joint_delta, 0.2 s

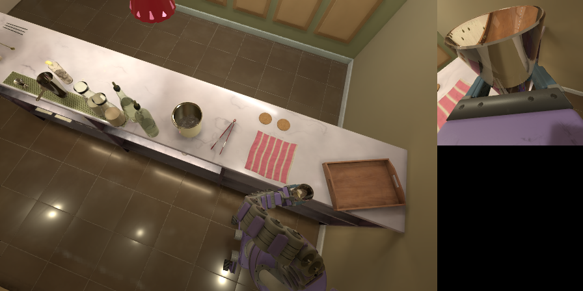R joints -41 15 -18 34 -39 17 -13, 398 -8 200, 37 -88 -29, -92 -38 -1, 80. Torso joints 328. Base. Camera 158 462 1339, 34 3 -94, 21 -98 5

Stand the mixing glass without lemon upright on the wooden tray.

R584500466506481478504490 B500500500
